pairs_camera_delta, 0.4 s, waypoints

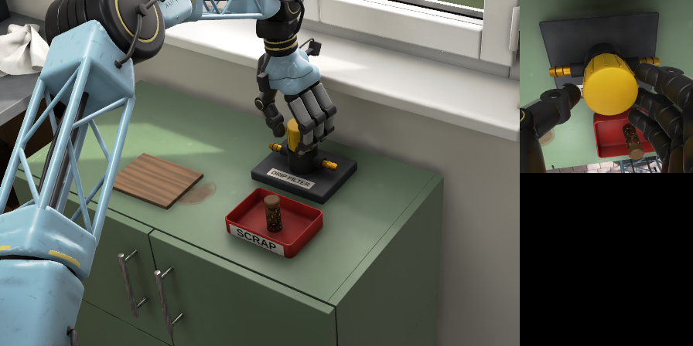R 66 -77 1602, 15 82 54, 72 29 -63, 57, tips 0 -41 175, 30 39 178, 0 39 178, -30 39 178. Camera 1815, -9 -79 -60

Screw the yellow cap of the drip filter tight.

position x=+9 y=+2 z=-5 rotation rx=-3.5 ry=-32.0 rz=-23.7 grip=+1 thumb thumb_x=+0 thumb_y=-1 thumb_z=+1 index index_x=+0 index_y=+0 index_z=+0 middle middle_x=+0 middle_y=+0 middle_z=+0 ring ring_x=+0 ring_y=+0 ring_z=+0
